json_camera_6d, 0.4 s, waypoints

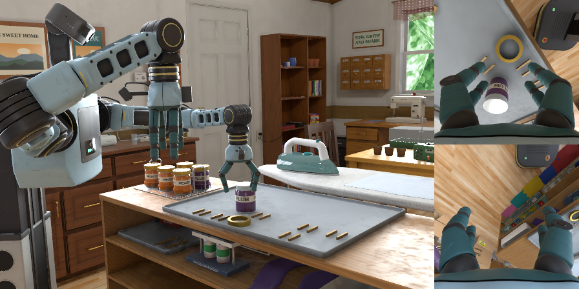R -99 8 895, 4 99 14, 0 -14 99, 112, tips 19 -66 131, 19 66 131, -19 66 131, -19 -66 131. L 70 129 1372, 4 99 15, -100 5 -4, 67, tips 18 42 131, 19 -42 131, -19 -42 131, -19 41 131. Base. Camera 445, -4 -99 -14
{"right": {"position": [-0.099, 0.008, 0.895], "rotation": [-0.999, 0.037, 0.006, 0.001, -0.143, 0.990], "gripper": 0.112, "thumb": [0.019, -0.066, 0.131], "index": [0.019, 0.066, 0.131], "middle": [-0.019, 0.066, 0.131], "ring": [-0.019, -0.066, 0.131]}, "left": {"position": [0.070, 0.129, 1.372], "rotation": [0.049, 0.148, -0.988, -0.998, 0.046, -0.043], "gripper": 0.067, "thumb": [0.018, 0.042, 0.131], "index": [0.019, -0.042, 0.131], "middle": [-0.019, -0.042, 0.131], "ring": [-0.019, 0.041, 0.131]}, "base": [0.000, 0.000, 0.000]}

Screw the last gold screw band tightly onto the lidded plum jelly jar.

{"right": {"position": [-0.099, 0.007, 0.896], "rotation": [-0.999, 0.036, 0.006, 0.001, -0.141, 0.990], "gripper": 0.112, "thumb": [0.019, -0.066, 0.131], "index": [0.019, 0.066, 0.131], "middle": [-0.019, 0.066, 0.131], "ring": [-0.019, -0.066, 0.131]}, "left": {"position": [0.067, 0.181, 1.357], "rotation": [-0.667, 0.132, -0.733, -0.744, -0.068, 0.664], "gripper": 0.068, "thumb": [0.019, 0.043, 0.131], "index": [0.019, -0.043, 0.131], "middle": [-0.019, -0.042, 0.131], "ring": [-0.019, 0.042, 0.131]}, "base": [0.001, 0.000, -0.001]}
